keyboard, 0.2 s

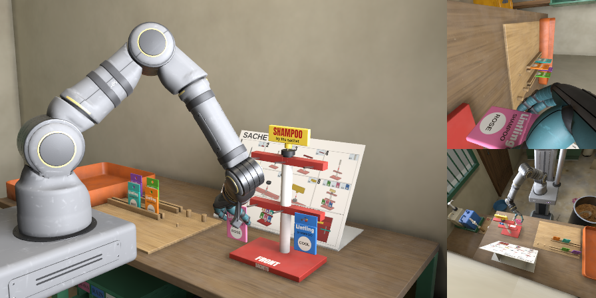R 36 368 1010, 42 74 53, -78 0 62, 52, tips 12 8 105, 18 74 105, 3 71 105. Base. Camera 481, 0 19 98, 100 -1 0

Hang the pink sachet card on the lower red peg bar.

> d34 r1 s14 x15
